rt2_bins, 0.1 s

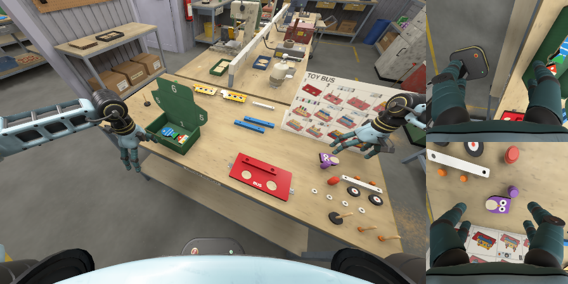R 456 -556 971, 0 0 -100, 19 98 0, 100, tips 18 -58 131, 19 58 131, -19 58 131, -19 -58 131. L 432 267 991, 0 0 -100, 97 -23 0, 112, tips 19 66 131, 19 -66 131, -19 -66 131, -19 66 131. Base. Head 0 52. Camera 128 -1 1444, 62 0 -79, 0 -100 0

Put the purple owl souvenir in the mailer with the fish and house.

0 133 127 116 128 128 124 33 128 128 128 128 128 128 128 127 128 128 129 128 128 128 128 128 128 128 0 128 128 128 128 128 128 128 128 128 128 128 128 128 128 128 128 128
